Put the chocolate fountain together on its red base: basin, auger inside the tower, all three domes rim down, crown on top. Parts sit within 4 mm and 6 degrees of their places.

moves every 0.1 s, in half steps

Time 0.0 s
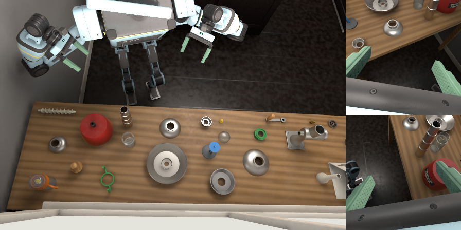C569 R419729399569567471488470405110e348761413 L545735415463566434420514558110e616751475

hold
B500501499
B501504498
B502508496
B503512494
B504515492
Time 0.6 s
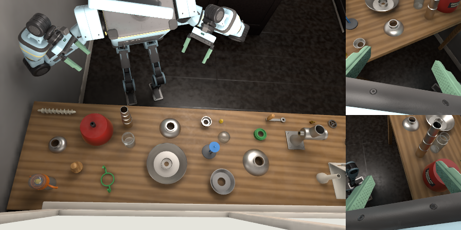C569 R421729399568567470487470405110e350761414 L547735414463566435421514559110e619751473

B505519490
B506522488
B507526486
B508528485
B509531484
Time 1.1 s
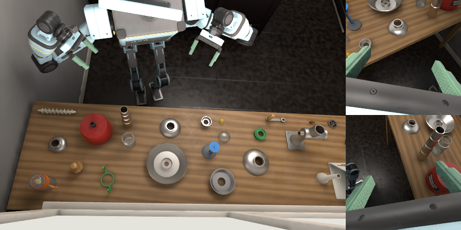C569 R429729402567567467483470406110e360762420 L556735411460566436424514563110e631751466

B509533483
B510535481
B510536480
B510537480
B511538480
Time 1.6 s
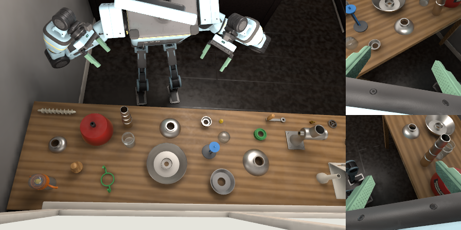C569 R442729404564567462476470407110e374762428 L569735404455566439428514568110e648751454

B511539480
B511539479
B510538479
B510537480
B510536481
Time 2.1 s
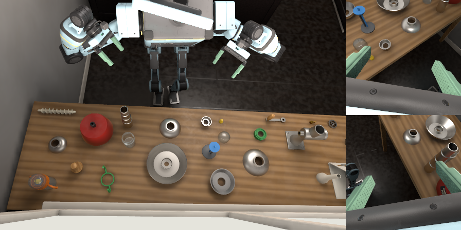C569 R457729407561567457469470410110e391762435 L584735397451566443434514574110e666751440

B510535482
B509533483
B509531483
B508528485
B507525486
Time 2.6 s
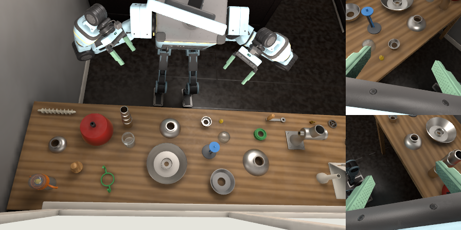C569 R470729407558567453464470412110e405761440 L595735389447566446439514578110e680751428

B506522488
B505519490
B504515492
B503511494
B502507496
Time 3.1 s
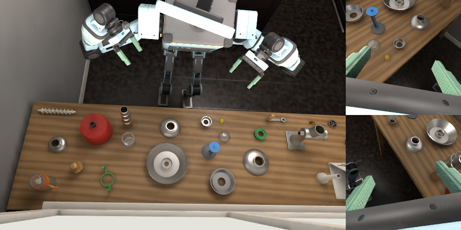C569 R476729407557567451461470413110e413761442 L602735385445566448441514580110e687751420

B501504498
hold
hold
R508510481502504498500e495498513
R518522457502510498494e491494525
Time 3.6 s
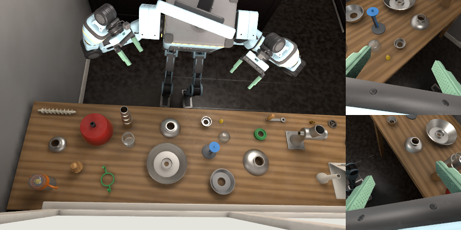C569 R477729406556567451459471413110e413761443 L602735384445566448442514580110e688751420

R529534434503512496500e495496517
R533540419503512494494
R537544409501514492500
R540546408502514490496e508504477
R542546406502514490500e516512458
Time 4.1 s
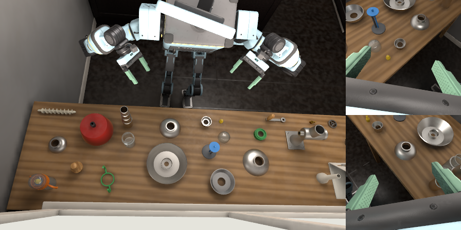C569 R486740385554566447448476418097e413760443 L602735384445566448442514580110e688751419

R540544404501516492496e525522444
R540544406501520492500e534528435
R540544408501522494497e543534431
R540542408503526494500
R540542408505528495496
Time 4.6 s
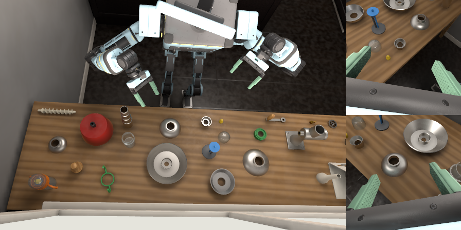C569 R497752360547564439433482428090e423768426 L602735384445566448442514580110e688751419

R538544407507532495500
R538542407509534498497
R538542405509536498500
R538542405511536498500
R538544403511536496500
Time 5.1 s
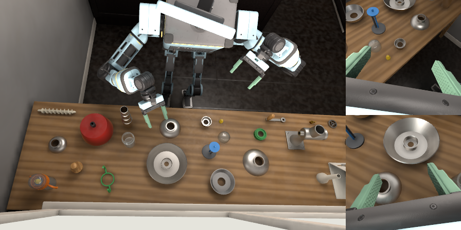C569 R507764335530569434414489450083e440773408 L602735384445566448442514580110e688751419

R536544405511534496500
R536546405513532494500
R533548409513528494500
R527548422511526496500
R518546436507524495500
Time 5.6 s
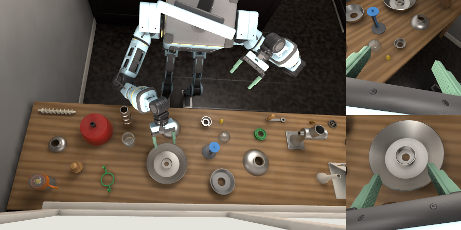C569 R515777311515576436403497475083e460773395 L602735384445566448442514580110e688751419

R510536455503518494500
R507526473503512496500
R502512488
R503504496500502500500
hold
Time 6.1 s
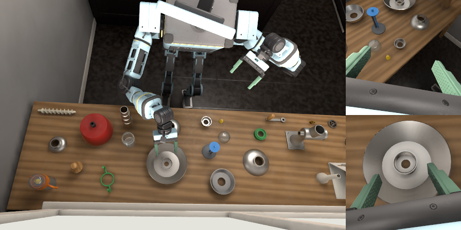C569 R517783305510577437401500484083e466773393 L602735384445566448442514580110e688752419

R500500500
R498502498
R500516488
R502532476
R504544468
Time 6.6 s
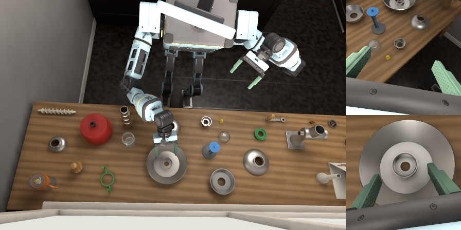C569 R517787301510577437401500484083e467774393 L602735384445566448442514580110e688752419

R504548466
R504548466
R504542470498502500500
R504534476
R503526482
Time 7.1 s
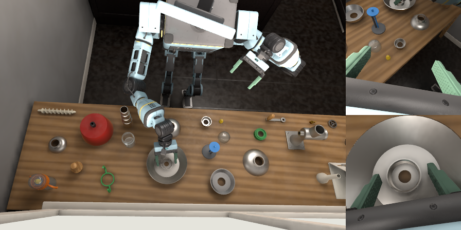C569 R518799293510576436401500485083e473775392 L602735384445566448442514580110e688752419

R500514490
hold
R500500500
R500498500500500500465
hold
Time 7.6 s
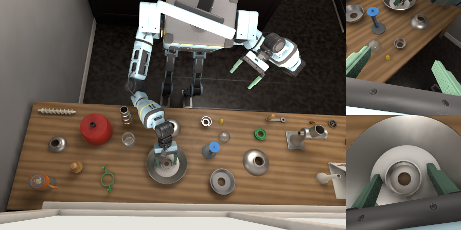C569 R518800293510576436401500485073e473775392 L602735384445566448442514580110e688752419

hold
hold
R500500500
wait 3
R500478500
R498452502500504500500
R491418502500510500500
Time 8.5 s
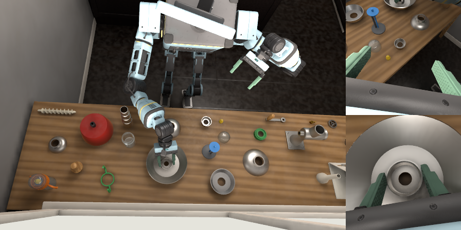C569 R518795293509576436401500486062e473773391 L602735384445566448442514580110e688752419

R482402507500514500500e485446483
R470392509500518500500
R459396513500522500500
R450402515500526500500
R444406516500526500500e471440493
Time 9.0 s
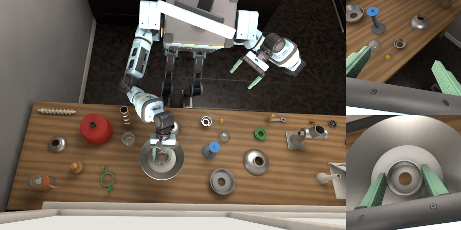C569 R509769295497577436400500504062e469760387 L602735384445566448442514580110e688751420

R432414518500524500500e460442499
R421424520500520500500e452448505
R410438522500516500500e442458516
R404448523500514500500e439466521
R400460524500510500500
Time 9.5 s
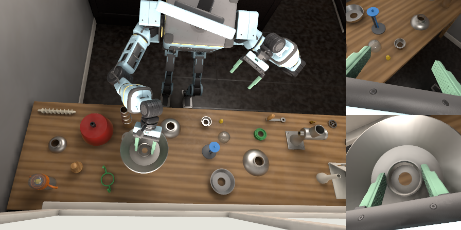C569 R487750301486577437402500522062e456747390 L602735384445566448442514580110e688752419

R400470526502506500500
R395478529500504500500
R395486531500502500500
R398494534
R401498539
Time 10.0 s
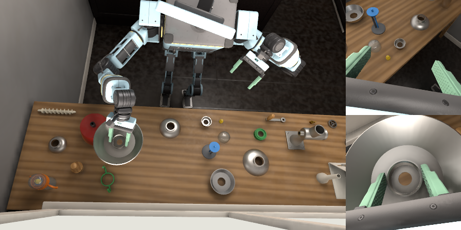C569 R460745309484577438403500525062e439746400 L602735384445566448442514580110e688752419

R404504545
R405506552500498500500
R411512561
R420518569500498500500
R432530573
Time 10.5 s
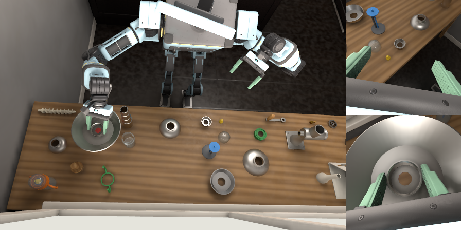C569 R435748324485577438403500523062e422749419 L602735384445566448442514580110e688752419

R442540573
R458552559502502500500e463516581
R474556542502504500500
R488548520502504500500
R494534509500504500500
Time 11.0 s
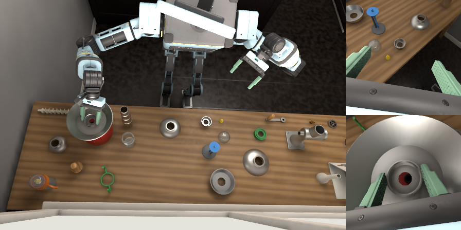C569 R425761337484578439403500525062e413752437 L602735384445566448442514580110e688751420

R500516502
hold
hold
hold
R496506497502498502500
